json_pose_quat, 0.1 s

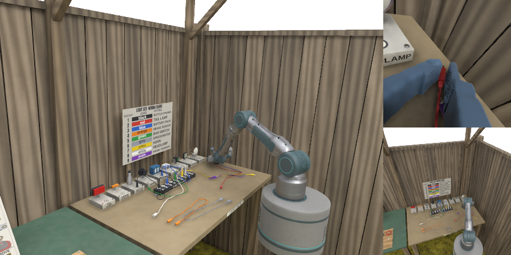R 696 -453 865, 55 -75 -37, -77 -62 13, 11. Base. Camera -197 1503 1619, 48 -85 -23, -87 -50 5
{"arm": {"position": [0.696, -0.453, 0.865], "rotation": [0.290, 0.761, -0.323, 0.482], "gripper": 0.011}, "base": [0.000, 0.000, 0.000]}

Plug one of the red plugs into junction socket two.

{"arm": {"position": [0.696, -0.445, 0.889], "rotation": [0.276, 0.758, -0.353, 0.475], "gripper": 0.006}, "base": [0.000, 0.000, 0.001]}
